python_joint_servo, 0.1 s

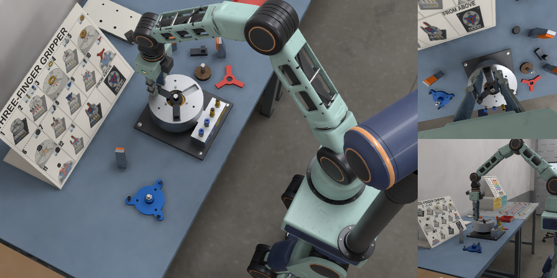R joints 20 43 21 89 -18 52 7, 578 -52 131, -1 0 -100, 1 -100 0, 27. Torso joints 409. Base. Camera 49 682 1849, 17 -35 -92, -89 -47 1
arm.servo_j([0.344, 0.751, 0.364, 1.556, -0.315, 0.899, 0.122])
arm.gripper.move(0.027)
torso.move(0.409)
base.move(0.000, 0.000, 0.000)

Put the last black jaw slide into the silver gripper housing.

arm.servo_j([0.365, 0.713, 0.380, 1.543, -0.302, 0.951, 0.075])
